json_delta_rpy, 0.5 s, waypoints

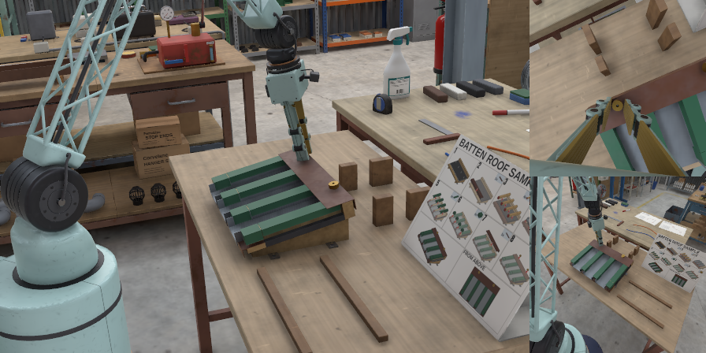R 718 -274 142, 12 -13 -98, -97 -23 -9, 31. Base. Camera -902 -1069 816, 80 46 -38, 47 -88 -6

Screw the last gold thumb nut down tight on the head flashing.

{"arm": {"position": {"x": 0.0, "y": 0.3, "z": 0.6}, "rotation": {"roll": -2.8, "pitch": 7.6, "yaw": 45.4}}, "base": {"forward": 0.0, "left": -0.1, "turn_left": 0.0}}
